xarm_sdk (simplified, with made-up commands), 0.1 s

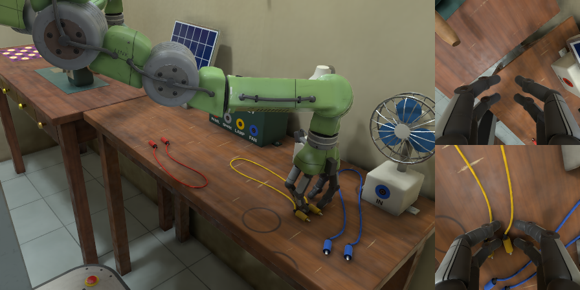R 468 -453 16, 1 5 -100, 94 -33 0, 21, tips 18 -19 146, 18 19 147, -18 19 147, -18 -19 147. L 447 354 135, 6 2 -100, 78 -63 3, 24, tips 18 20 147, 18 -20 147, -18 -20 147, -18 20 146. Base. Camera -147 -829 522, 59 66 -47, 76 -66 2
right.set_servo_cartesian([468.1, -453.0, 16.3, -179.7, -2.8, 70.7])
right.set_gripper_position(144)
right.move_thumb(18.4, -18.6, 146.5)
right.move_index(18.4, 18.8, 146.8)
right.move_middle(-18.4, 18.8, 146.8)
right.move_ring(-18.4, -18.7, 146.8)
left.set_servo_cartesian([447.2, 353.9, 135.3, 178.3, -3.1, 51.3])
left.set_gripper_position(159)
left.move_thumb(18.4, 19.7, 146.6)
left.move_index(18.4, -19.9, 146.7)
left.move_middle(-18.4, -19.9, 146.7)
left.move_ring(-18.4, 19.8, 146.4)
base.move(0.0, 0.0, 0.0)

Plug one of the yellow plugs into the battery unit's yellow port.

right.set_servo_cartesian([468.5, -453.3, 12.6, -179.9, -2.7, 70.8])
right.set_gripper_position(143)
right.move_index(18.4, 18.6, 146.8)
right.move_middle(-18.4, 18.6, 146.8)
right.move_ring(-18.4, -18.6, 146.8)
left.set_servo_cartesian([446.7, 354.4, 135.3, 178.3, -3.1, 51.3])
left.set_gripper_position(162)
left.move_thumb(18.4, 19.6, 146.6)
left.move_index(18.4, -20.3, 147.3)
left.move_middle(-18.4, -20.3, 147.3)
left.move_ring(-18.4, 19.6, 147.0)
base.move(-0.1, -0.1, 0.0)
